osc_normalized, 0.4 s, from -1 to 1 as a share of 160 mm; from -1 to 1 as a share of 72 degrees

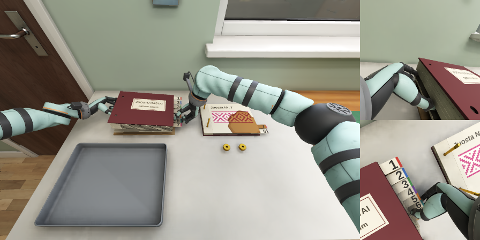R 606 -6 32, -20 80 -56, 14 -54 -83, 5, tips 13 26 104, 13 52 105, 5 37 62. L 665 232 38, 0 -86 -50, -100 1 -2, 48, tips 14 2 105, 13 -80 106, 5 -37 62. Base. Head -2 31. Camera 248 -1 456, 64 -3 -76, -3 -100 1

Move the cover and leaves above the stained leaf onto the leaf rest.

[-0.004, -0.073, -0.010, -0.020, -0.001, -0.001, 0.89, 0.000, 0.000, 0.000, 0.001, 0.011, 0.003, 0.000, 0.000, 0.000, 0.005, 0.033, 0.003, 0.000, 0.000, 0.000, -0.19, -0.003, 0.002, -0.006, -0.001, -0.007, -0.002, 0.000, 0.000, 0.000, 0.000, 0.000, 0.000, 0.000, 0.000]
